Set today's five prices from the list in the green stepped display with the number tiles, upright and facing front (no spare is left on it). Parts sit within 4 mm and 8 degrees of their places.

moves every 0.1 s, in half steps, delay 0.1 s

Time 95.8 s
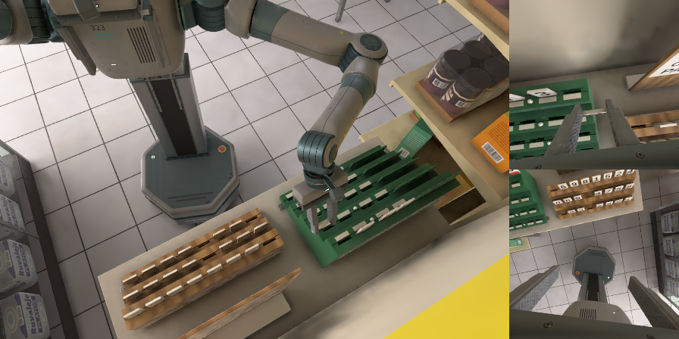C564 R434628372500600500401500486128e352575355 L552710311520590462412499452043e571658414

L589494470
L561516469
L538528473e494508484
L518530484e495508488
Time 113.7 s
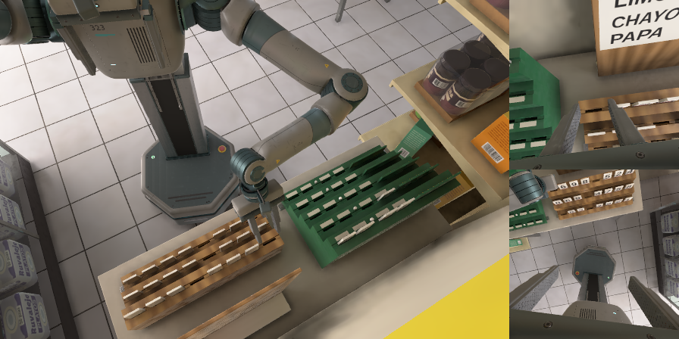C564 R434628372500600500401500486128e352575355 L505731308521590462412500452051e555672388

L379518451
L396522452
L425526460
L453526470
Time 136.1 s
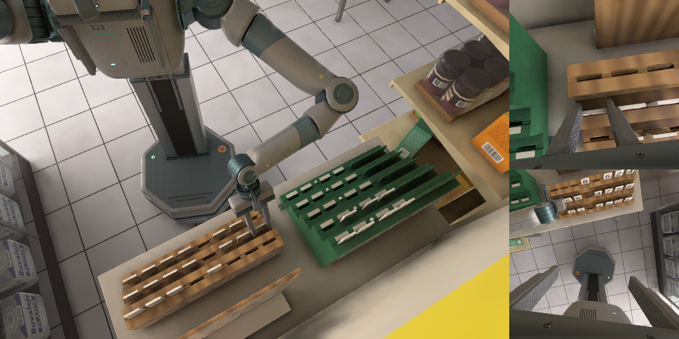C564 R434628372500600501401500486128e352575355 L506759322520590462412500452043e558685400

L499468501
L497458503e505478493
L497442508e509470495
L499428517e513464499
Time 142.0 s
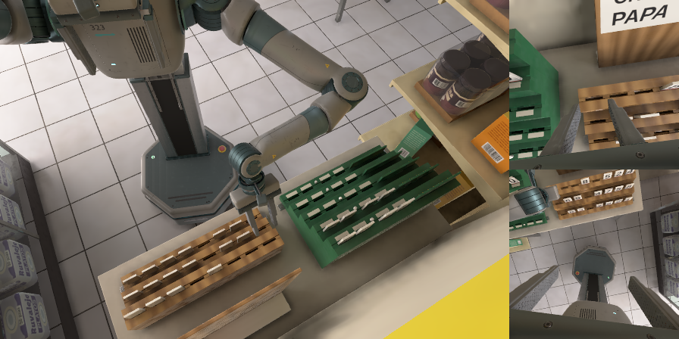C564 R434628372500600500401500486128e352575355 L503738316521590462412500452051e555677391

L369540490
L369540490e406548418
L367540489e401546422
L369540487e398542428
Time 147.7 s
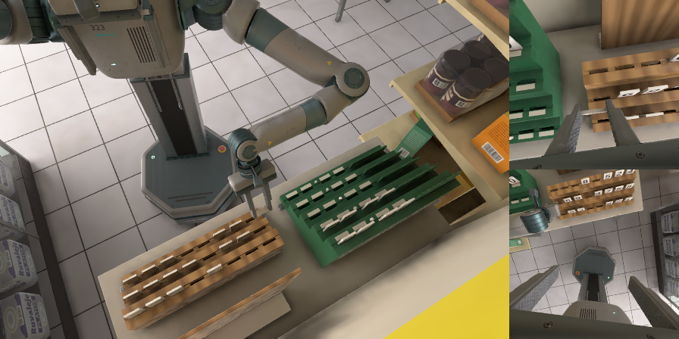C564 R434628372500600501401500486128e352575355 L512743334520590462412500452043e566674409

L631476545
L632476547
L632476547
L634476545
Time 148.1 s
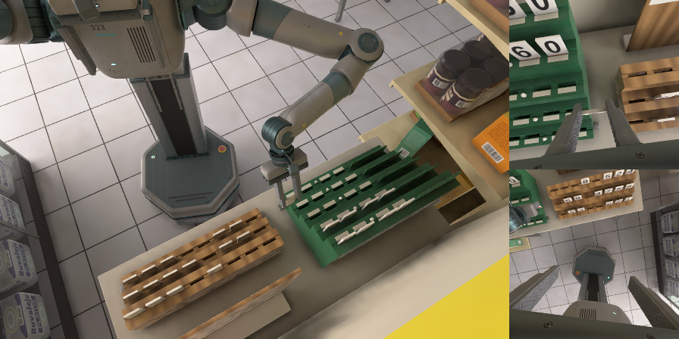C564 R434628372500600501401500486128e352575355 L535739341520590462412500452043e574665431

L633474544
L634474545
L632474547
L632474547
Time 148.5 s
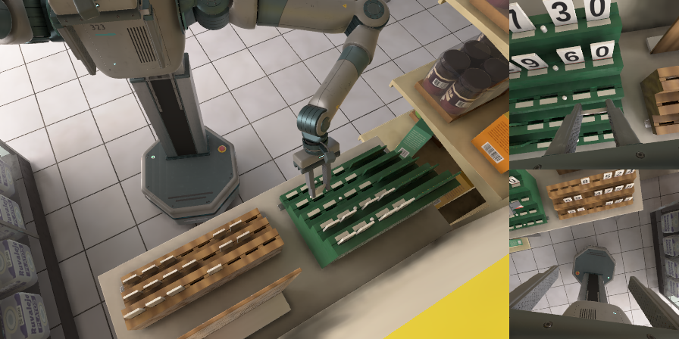C564 R434628372500600501401500486128e352575355 L558736348520590462412500452043e577656450

L631474545
L633476544
L631480542
L625492529
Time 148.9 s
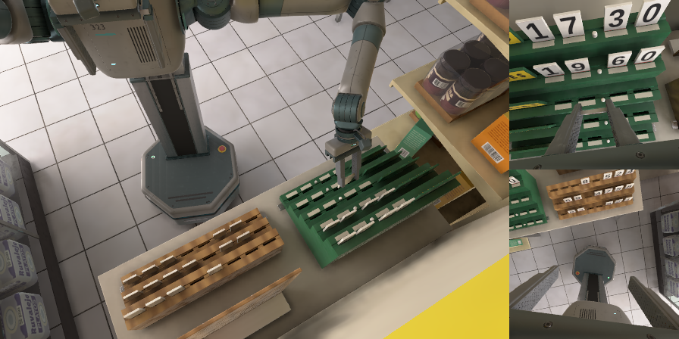C564 R434628372500600500401500486128e352575355 L580732356520590462412500452043e576648463

L611508515
L581526496
L553538487
L528538486
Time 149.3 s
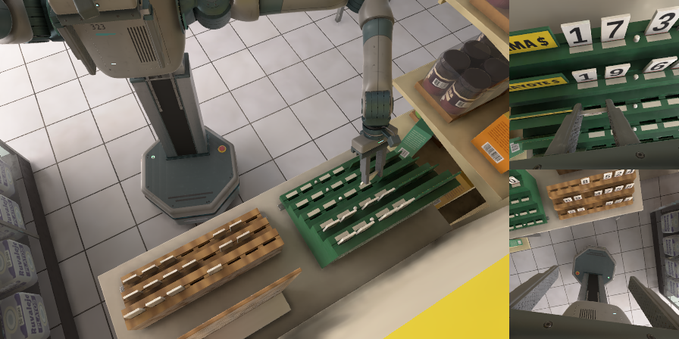C564 R434628372500600500401500486128e352575355 L596736356520590462412499452043e576648463

L512532492
L503522497
L499514501
hold
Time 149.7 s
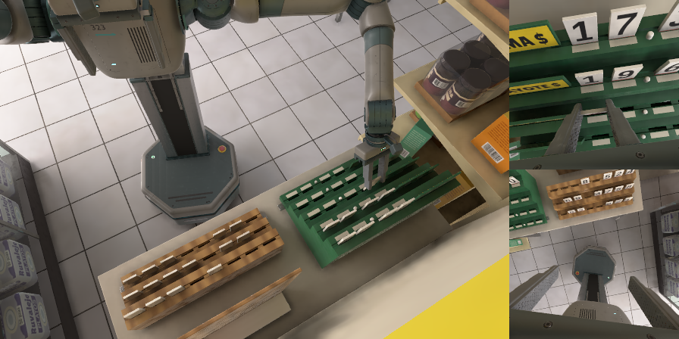C564 R434628372500600501401500486128e352575355 L598741355521590462412500452043e577650461

L497502500
hold
hold
hold
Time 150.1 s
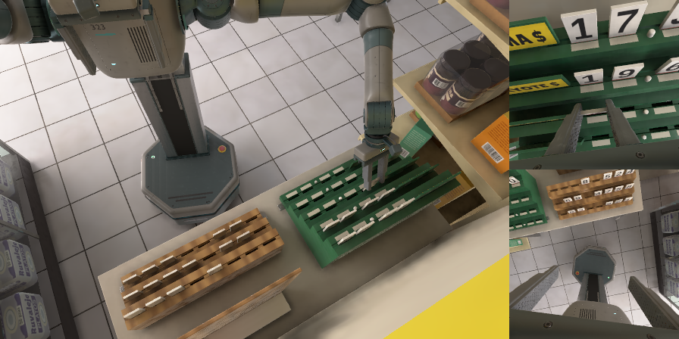C564 R434628372500600501401500486128e352575355 L598741355521590462412500452043e577650460

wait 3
L496496501
hold
hold
L497496503
hold
hold
L497500503
L497506506
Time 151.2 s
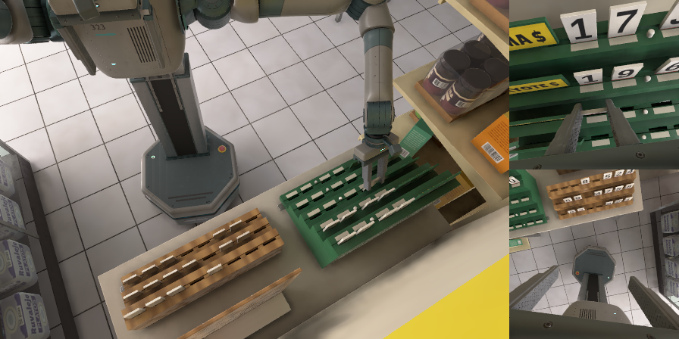C564 R434628372500600500401500486128e352575355 L598741355521590462412500452043e577650460

L497510506
L497514503
L499516501
L499518501
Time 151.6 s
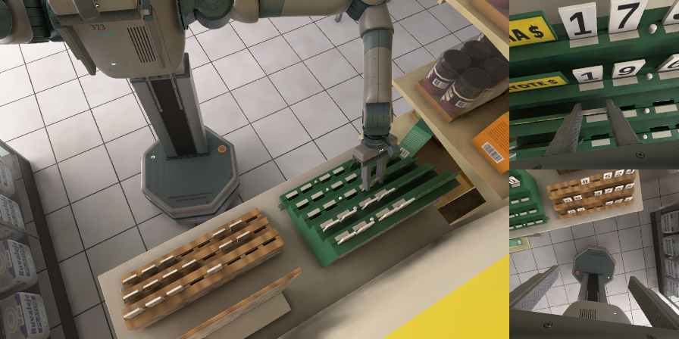C564 R434628372500600500401500486128e352575355 L597744355521590462412500452043e577651460

L499516501
L497514503
L497508503
hold
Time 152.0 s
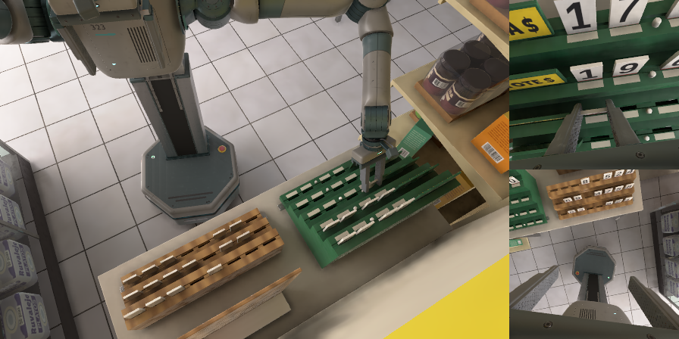C564 R434628372500600501401500486128e352575355 L597747355521590462412500452043e577652459

hold
hold
L497498503500500500510
L497498503500500500508
hold
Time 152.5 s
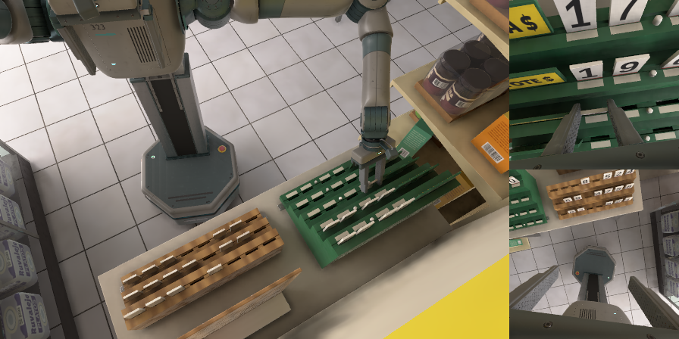C564 R434628372500600500401500486128e352575355 L597747355521590462412500452051e577652459

L499496501
L497490503
L497478506
L491460511
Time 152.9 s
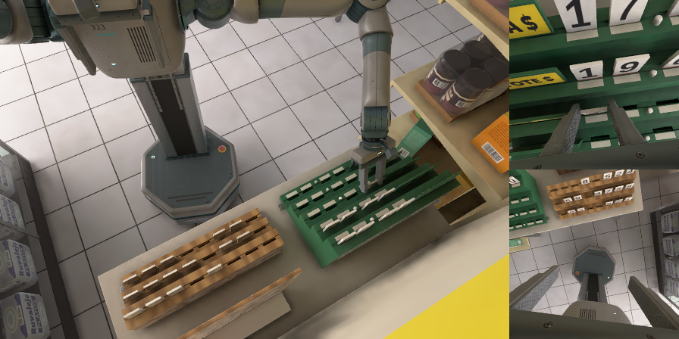C564 R434628372500600501401500486128e352575355 L597746355521590462412500452051e577651459

L485438516
L465430513
L442436505
L414456489
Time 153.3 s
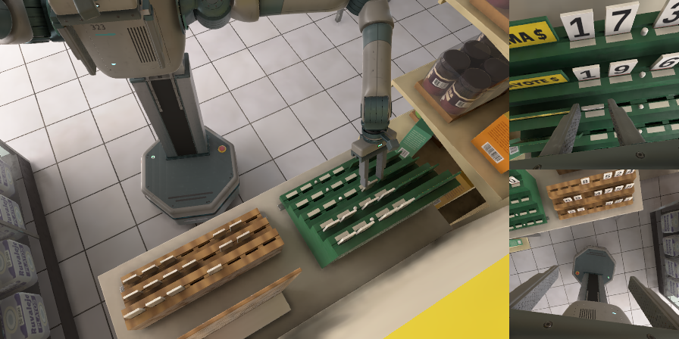C564 R434628372500600500401500486128e352575355 L593736357521590462412500452051e576648464

L392478471
L377496458
L372506449
L371510448e505542420
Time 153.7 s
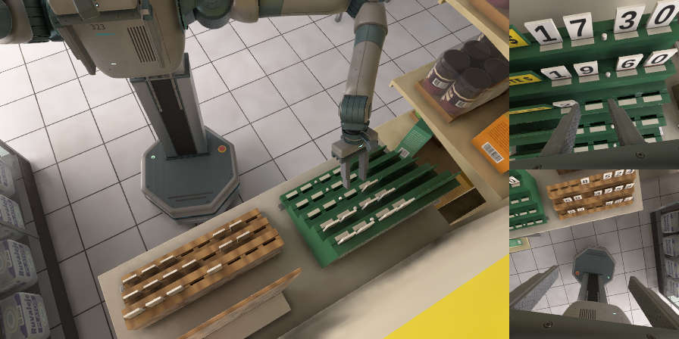C564 R434628372500600501401500486128e352575355 L574734351521590462412500452051e577652457

L371510448e501540409
L371506448e496544404
L371506448e490546395
L371508448
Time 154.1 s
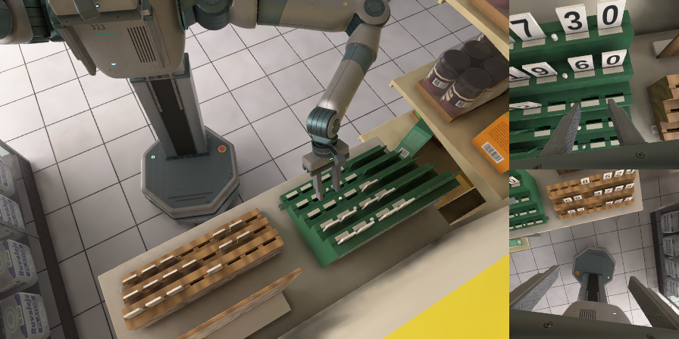C564 R434628372500600500401500486128e352575355 L553736342521590462412500452051e577659442

L369508446
L369510446
L369510446
L371510448e456548378
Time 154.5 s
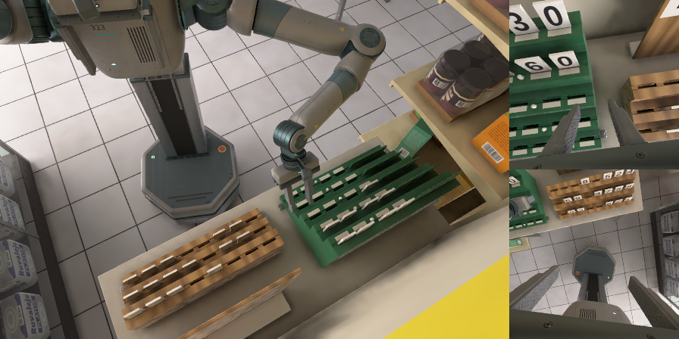C564 R434628372500600500401500486128e352575355 L531738333521590462412500452051e572667422

L369508449e447546377
L371508448e437542376
L371508448e429544378
L371510448e422538379
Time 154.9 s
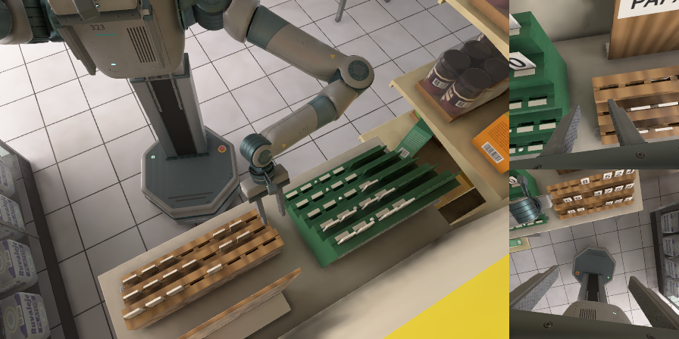C564 R434628372500600500401500486128e352575355 L510740324521590462412500452051e562675401

L371508448
L371508448
L371508448
L369510449e399528402
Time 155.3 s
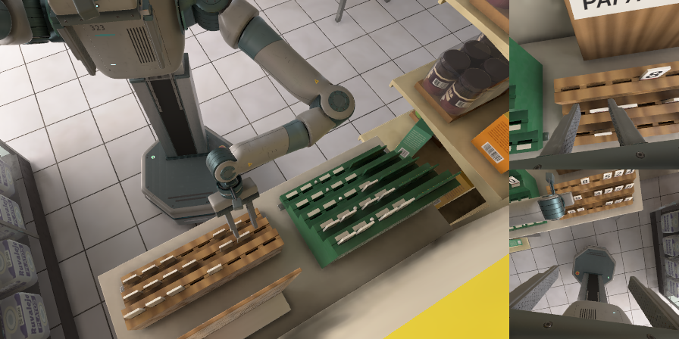C564 R434628372500600500401500486128e352575356 L489742314521590462412500452051e548681383

L369510449e392524406
L371508448e388522413
L371510448e383522420
L378512447e387518430
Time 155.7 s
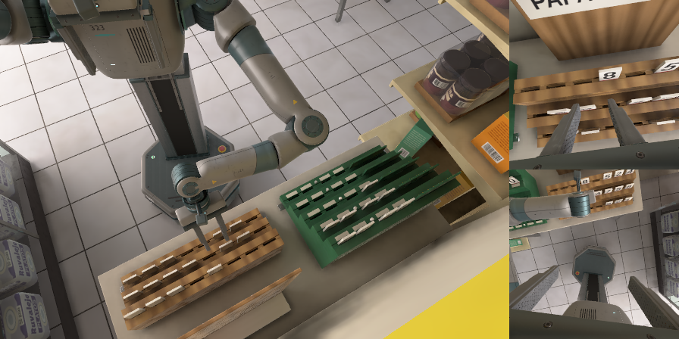C564 R434628372500600500401500486128e352575356 L467744305521590462412500452051e529685367

L392518450e395516442
L416522455e415514458
L443524465
L468520477
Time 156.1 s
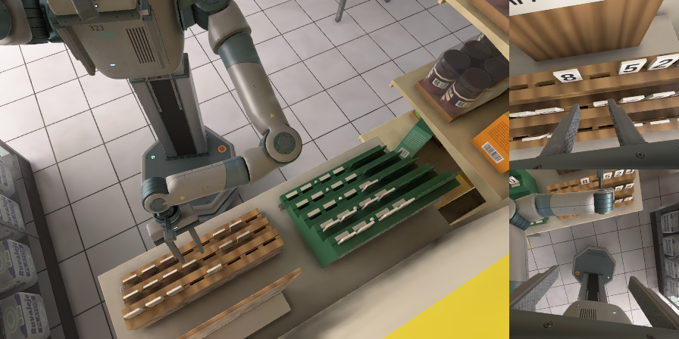C564 R434628372500600501401500486128e352575356 L452748297521590463412500452051e514687359

hold
hold
hold
L499498501
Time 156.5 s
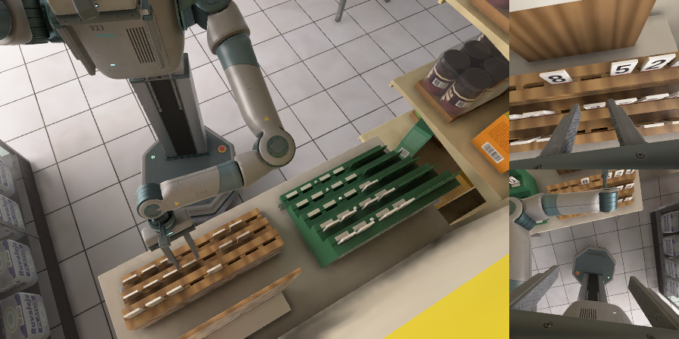C564 R434628372500600500401500486128e352575356 L450750295521590462412500452051e512688359

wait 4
L501500501
hold
hold
hold
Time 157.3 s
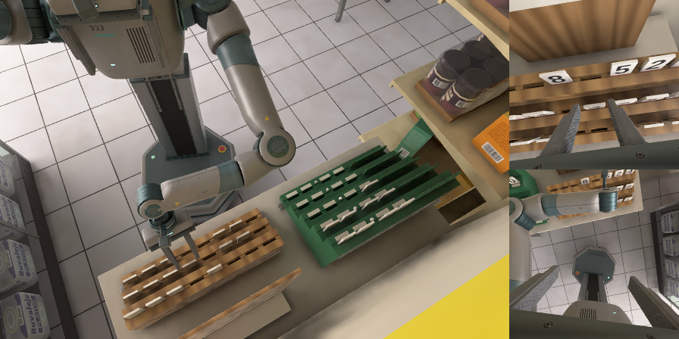C564 R434628372500600501401500486128e352575356 L450750295521590462412500452051e512688359

L502516496
L505532490
L506544489
L506544489
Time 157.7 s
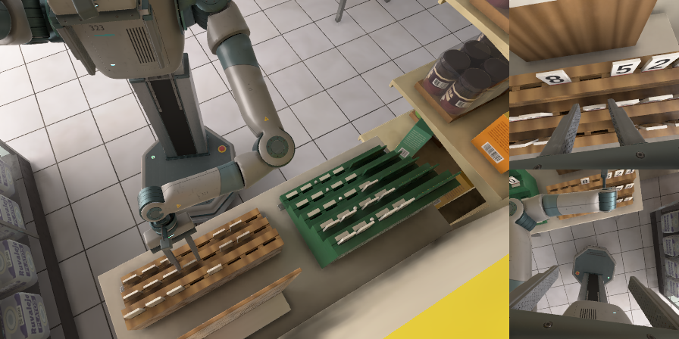C564 R434628372500600500401500486128e352575356 L451755294521590462412500452051e512690360

L503534492
L502522496
hold
hold
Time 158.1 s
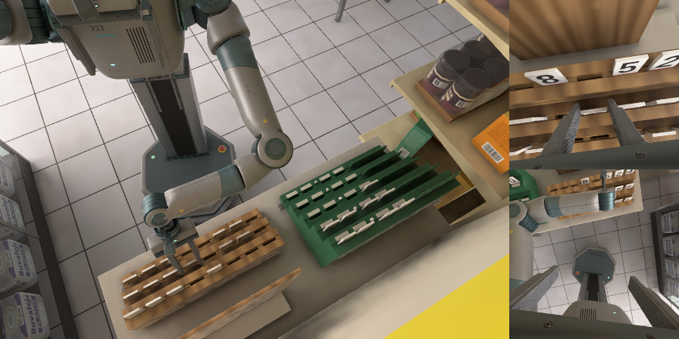C564 R434628372500600501401500486128e352575356 L452759293521590462412500452051e511693360

hold
L500498500499500499484
hold
hold
